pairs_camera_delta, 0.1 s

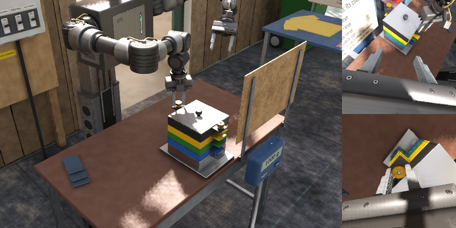R 33 -52 1574, 1 82 57, 99 -10 12, 29. L 226 -300 1635, -23 96 -16, -95 -18 26, 71. Base. Camera 1049, 1 -83 -55

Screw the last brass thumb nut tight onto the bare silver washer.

R: position x=+0 y=+0 z=+0 rotation rx=-0.3 ry=+17.9 rz=+12.7 grip=-5 | L: position x=+0 y=+0 z=+0 rotation rx=-0.1 ry=+0.0 rz=-0.1 | base forward=+0 left=+0 turn_left=+0.0
